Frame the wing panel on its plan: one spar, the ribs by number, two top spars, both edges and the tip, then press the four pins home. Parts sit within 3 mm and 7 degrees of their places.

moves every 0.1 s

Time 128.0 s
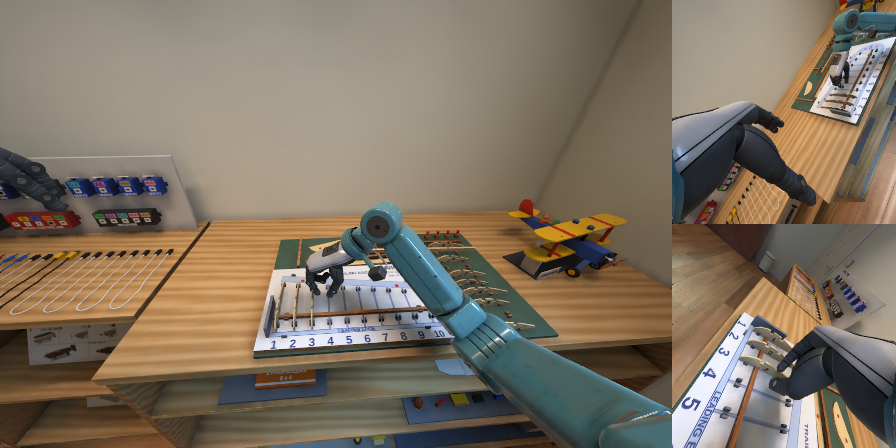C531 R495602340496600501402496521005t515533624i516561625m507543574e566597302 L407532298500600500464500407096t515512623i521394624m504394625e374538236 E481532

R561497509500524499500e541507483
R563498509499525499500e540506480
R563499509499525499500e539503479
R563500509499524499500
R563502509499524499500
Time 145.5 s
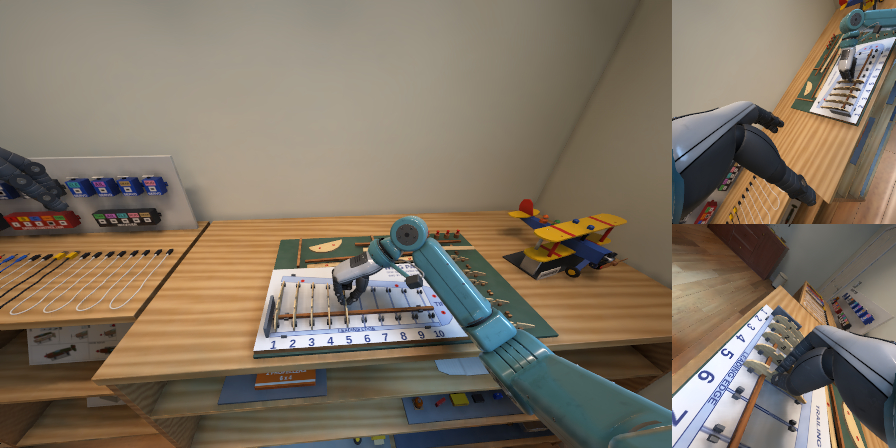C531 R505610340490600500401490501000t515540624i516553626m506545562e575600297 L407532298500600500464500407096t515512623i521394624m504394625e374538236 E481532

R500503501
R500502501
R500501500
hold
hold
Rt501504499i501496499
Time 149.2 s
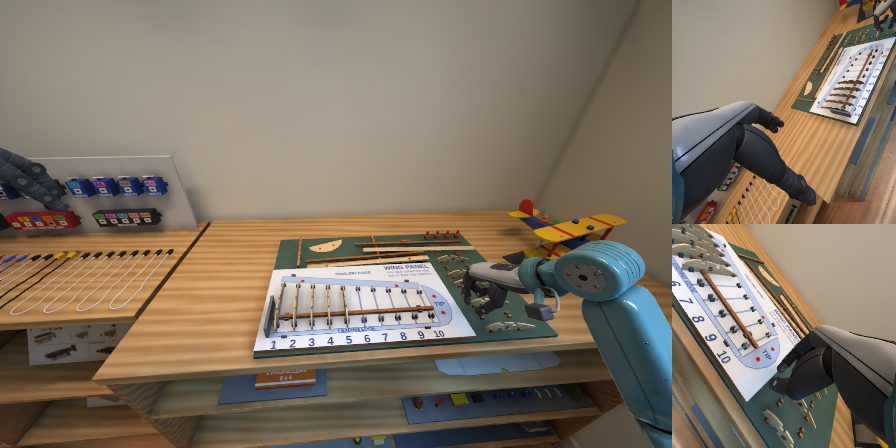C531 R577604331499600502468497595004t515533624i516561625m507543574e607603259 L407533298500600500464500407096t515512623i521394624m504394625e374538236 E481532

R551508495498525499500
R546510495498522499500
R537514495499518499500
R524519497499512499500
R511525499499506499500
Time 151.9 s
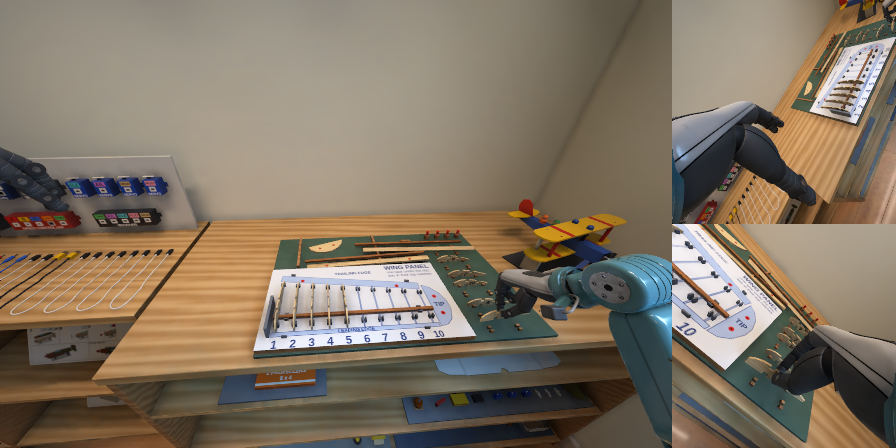C531 R589606330501600501486499599000t515540624i516554625m507543570e607604252 L407533298500600500464500407096t515512623i521394624m504394625e374538236 E481532

R457492506501476501500m500500497
R454494507501475501500
R454495507502474501500m500500497e499496523
R454497507502474501500e496497525
R454497507501475501500
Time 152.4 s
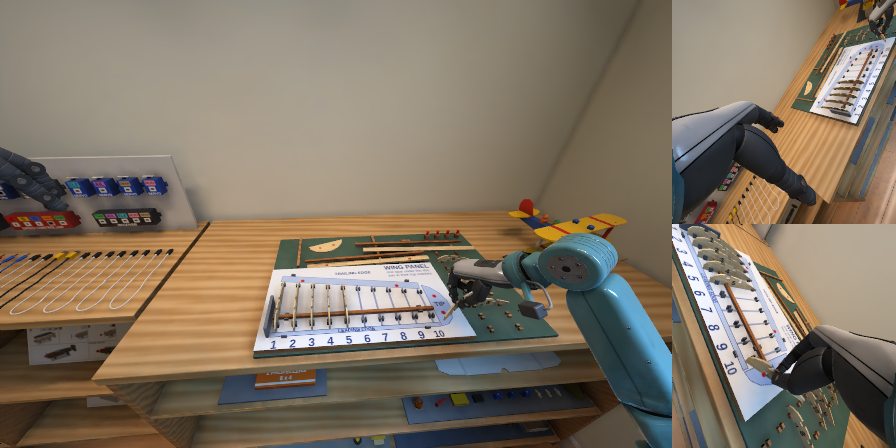C531 R565603334499600504443496582000t515540624i516554625m507543566e607601263 L407532298500600500464500407096t515512623i521394624m504394625e374538236 E481532

R454498507501475502500m500500497
R454499507501474502500
R454499508501474502500
R454499508501475502500m500501499e481497532
R453500507501475502500e474500532
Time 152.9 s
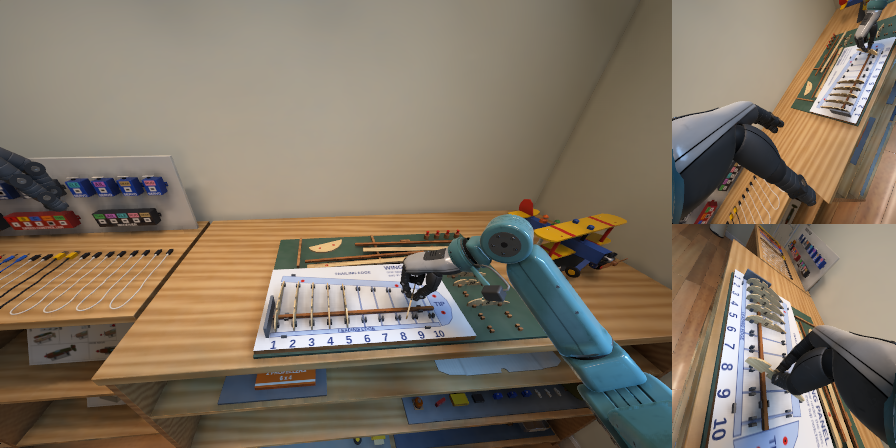C531 R540602337495600503412494547000t515540624i516554625m507544563e602597280 L407532298500600500464500407096t515512623i521394624m504394625e374538236 E481532

R453501507501474502500
R454503508501475502500
R456504507500476502500
R463507505500479502500
R472509504501484502500
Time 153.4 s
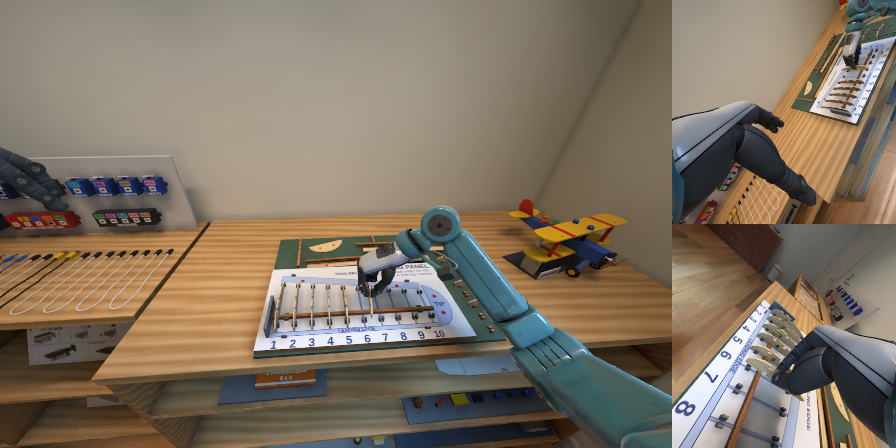C531 R518605341492600501400492505000t515540624i516554625m507545563e586596295 L407532298500600500464500407096t515512623i521394624m504394625e374538236 E481532

R485511503501492501500
R495511501
R500507500
hold
R500500500500500500500
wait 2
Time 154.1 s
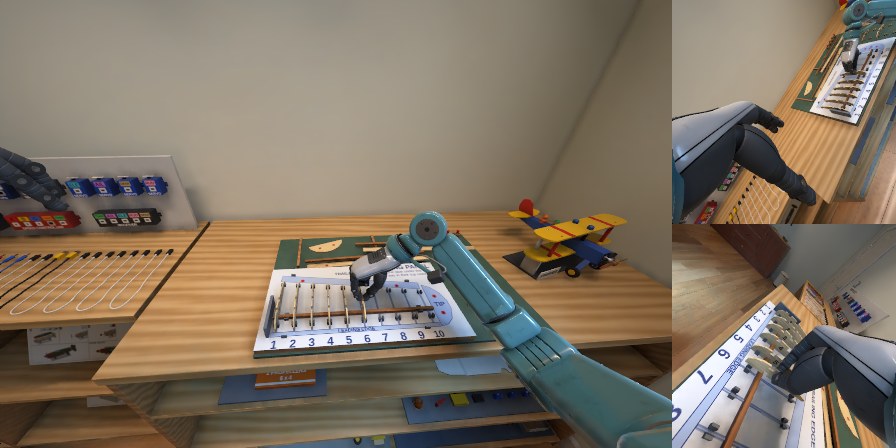C531 R515608341491600501400491501000t515540624i516554625m507545563e582597296 L407532298500600500464500407096t515512623i521394624m504394625e374538236 E481532

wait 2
R500503500
R500506500500500499500
R500506500
R500504499
hold
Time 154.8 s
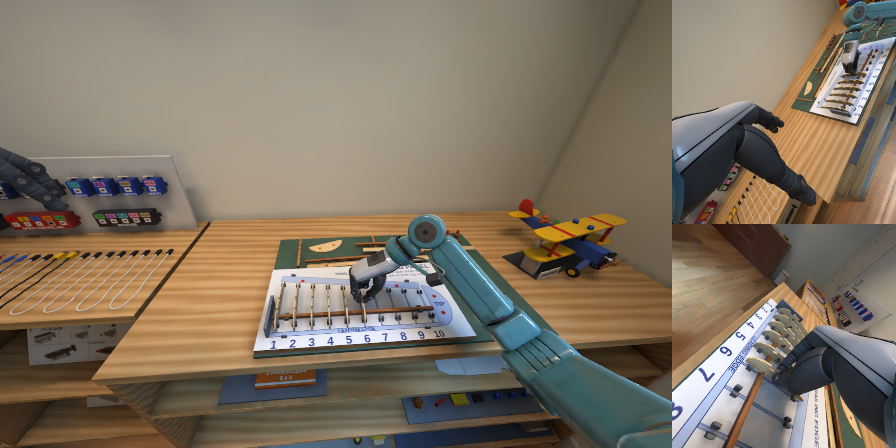C531 R515610341492600501400492501000t515540624i516554625m507545563e583598295 L407532298500600500464500407096t515512623i521394624m504394625e374538236 E481532

R500501498
R500501498
R501502498
R501503500
R500503501
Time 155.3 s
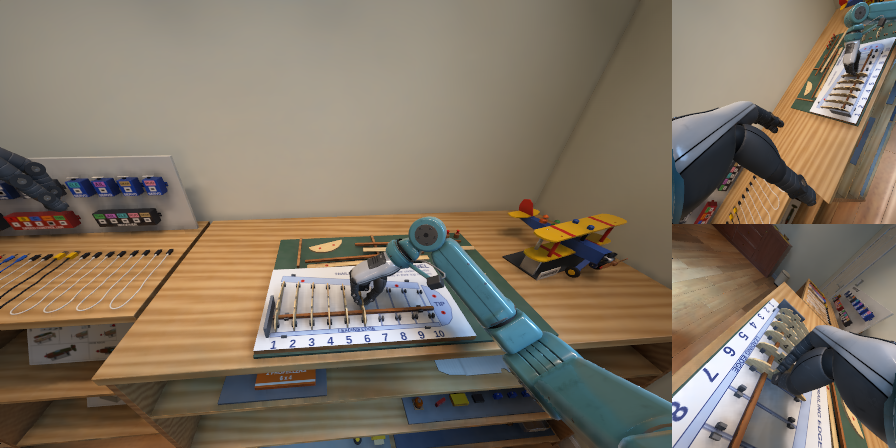C531 R515611340492600501400492501000t515540624i516554625m507545563e583598295 L407532298500600500464500407096t515512623i521394624m504394625e374538236 E481532

R499502501
R499502501
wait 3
Rt501504499i501496499
Rt500501500i500499500
Rt500499500i500501500
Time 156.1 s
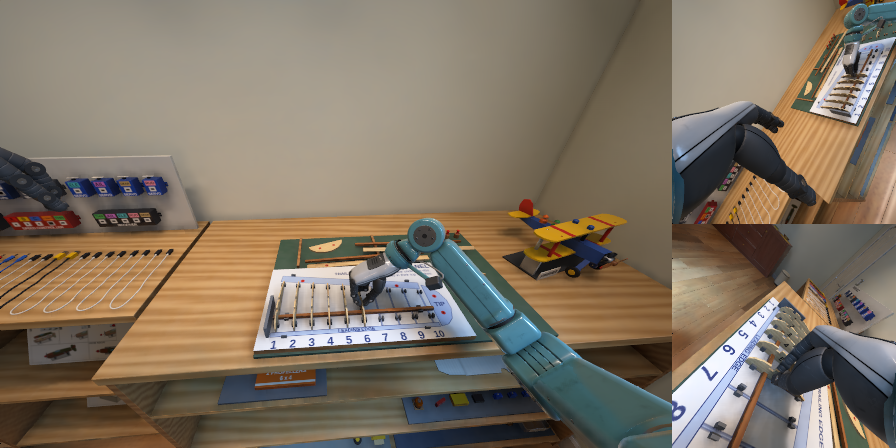C531 R515612341492600501400492501000t515540624i516555625m507545563e583598295 L407532298500600500464500407096t515512623i521394624m504394625e374538236 E481532

Rt500498500i500502500
Rt500498500i500502500
Rt500497500i499503500
Rt500497500m500500501
Rt500496500i499503500m500498504
Rm500499507
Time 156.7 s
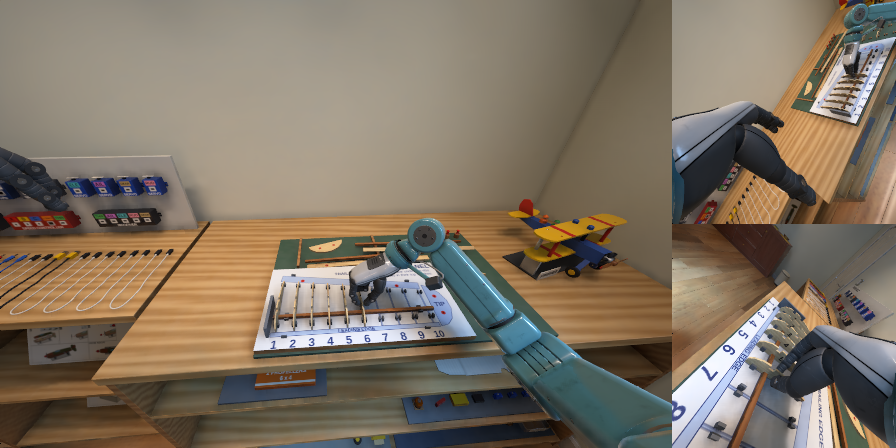C531 R515612341492600501400492501001t515536624i516558625m507544564e583598295 L407532298500600500464500407096t515512623i521394624m504394625e374538236 E481532

Ri500502500m500500505
Rt500499500m500500503
Rt500499500i500501500m499500502
Rm499500502
Rm500500502
Rm500500502
R500493500m500500502
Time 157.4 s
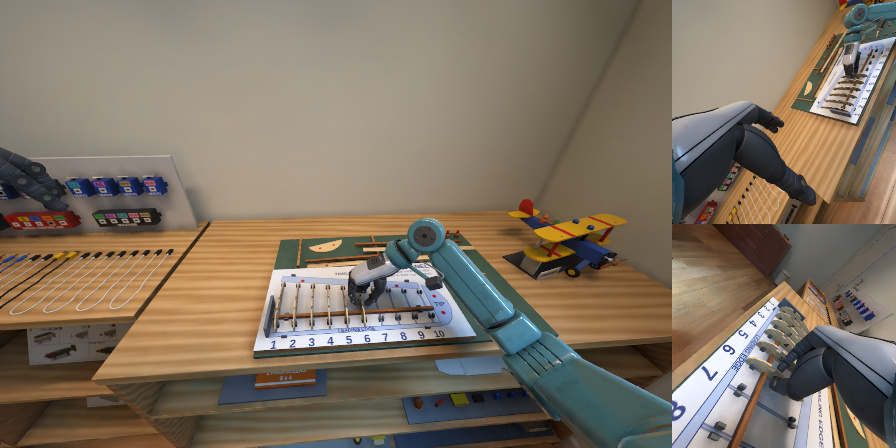C531 R515612341492600501400492501004t515533624i516561625m506543571e583598295 L407532298500600500464500407096t515512623i521394624m504394625e374538236 E481532

R500480500m500500502
R507476502500504500500m500500502
R518481507500510499500
R530488512500517499500e517497494
R539494515499522499500e522499488
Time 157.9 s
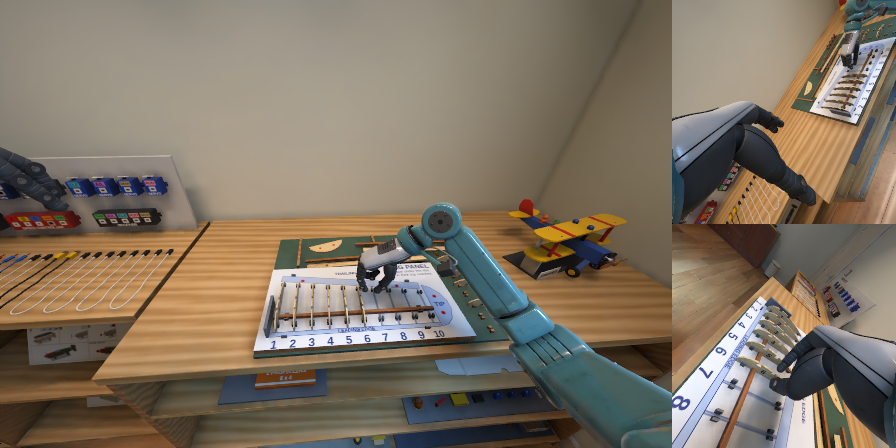C531 R522603344493600502401493515004t515533624i516561625m506543574e587595296 L407532298500600500464500407096t515512623i521394624m504394625e374538236 E481532

R543497516499525499500e524498485
R544498517499526499500e524497485
R545499517500525498500e521497485
R545500517499525498500
R544501517499525499500
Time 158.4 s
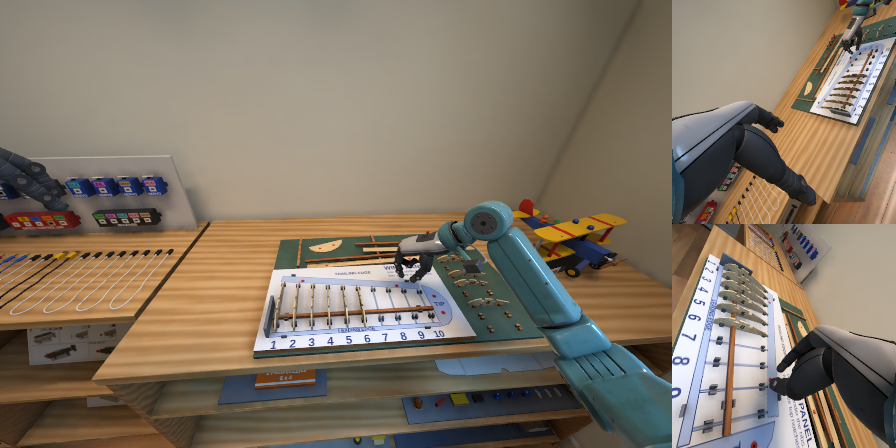C531 R546602353496600503419495558004t515533624i516561625m506543574e599594288 L407532298500600500464500407096t515512623i521394624m504394625e374538236 E481532

R544502517499526499500
R544502517499526498500
R544503518499525498500
R544504518499525499500
R544505517499526499500
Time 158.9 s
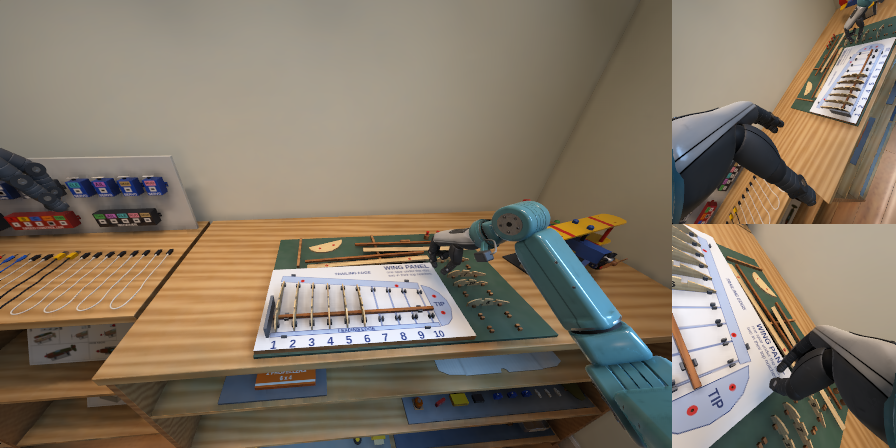C531 R570604362499600502454498589004t515533624i516561625m506543574e605592283 L407533298500600500464500407096t515512623i521394624m504394625e374538236 E481532

R544505517499525499500
R543507517499525499500e501500500
R539510515499523499500e498502501
R531513512500518499500
R521517508500512499500
